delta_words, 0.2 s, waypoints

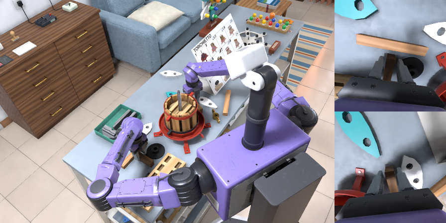R 30 1167 1157, 0 100 -1, 87 1 49, 38. L -242 1166 820, 0 100 0, 60 0 80, 38. Base. Camera 1206, -7 73 68, 100 10 0

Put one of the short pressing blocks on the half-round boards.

R right 0 tipaway 0 L right 1 down 1 near 1 tipaway 0 B500500500
